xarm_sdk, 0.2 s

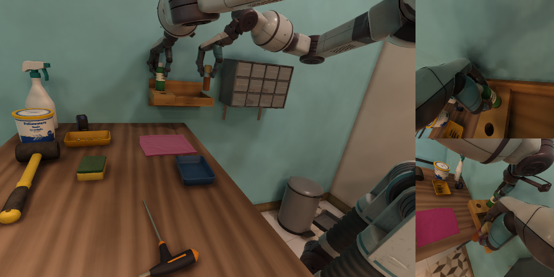R 654 -143 293, 0 1 -100, 99 14 0, 21, tips 21 36 153, 30 80 155, 6 74 155. L 915 -129 263, 0 0 -100, -100 -3 0, 34, tips 22 -27 153, 30 -82 154, 6 -81 154. Base. Camera 143 666 356, 47 -81 -35, -84 -54 11
right.set_servo_cartesian([654.0, -143.2, 292.6, 179.8, -0.4, 97.9])
right.set_gripper_position(148)
right.move_thumb(21.2, 35.6, 152.8)
right.move_index(29.8, 79.8, 154.5)
right.move_middle(5.5, 73.7, 154.5)
left.set_servo_cartesian([915.0, -128.6, 262.9, -179.7, 0.0, -88.2])
left.set_gripper_position(244)
left.move_thumb(22.1, -27.0, 153.1)
left.move_index(30.3, -82.5, 154.4)
left.move_middle(6.2, -80.6, 154.4)
base.move(0.0, 0.0, 0.0)

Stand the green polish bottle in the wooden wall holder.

right.set_servo_cartesian([653.7, -143.2, 293.0, 179.7, -0.4, 97.9])
right.set_gripper_position(41)
right.move_thumb(22.8, 57.4, 145.9)
right.move_index(29.5, 62.6, 148.9)
right.move_middle(6.3, 67.2, 152.1)
left.set_servo_cartesian([914.9, -128.7, 258.0, -179.7, 0.0, -88.2])
left.set_gripper_position(141)
left.move_thumb(25.3, -60.9, 143.1)
left.move_index(29.1, -61.2, 147.5)
left.move_middle(6.8, -69.3, 150.0)
